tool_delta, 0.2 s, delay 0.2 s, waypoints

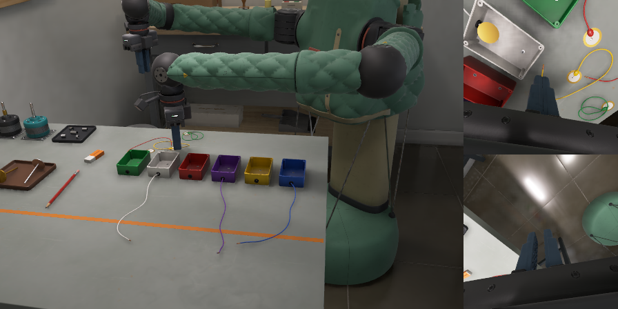R -313 424 1476, 0 100 -1, 66 1 75, 12. L -170 529 1097, 0 100 0, -19 0 98, 0. Camera 569, -2 46 89, 100 4 0

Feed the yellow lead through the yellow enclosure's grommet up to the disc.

R500499501500500500500 L500500497500500499500
